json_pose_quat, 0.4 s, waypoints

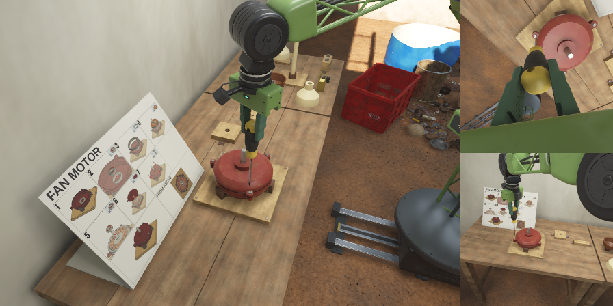R 1052 130 270, 0 0 -100, 52 -85 0, 32. Base. Camera 1228 705 728, -16 -74 -65, -98 21 0
{"arm": {"position": [1.052, 0.130, 0.270], "rotation": [0.002, 0.962, 0.272, 0.000], "gripper": 0.032}, "base": [0.000, 0.000, 0.000]}

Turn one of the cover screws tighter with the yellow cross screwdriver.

{"arm": {"position": [1.051, 0.132, 0.258], "rotation": [0.001, 0.961, 0.277, -0.001], "gripper": 0.000}}
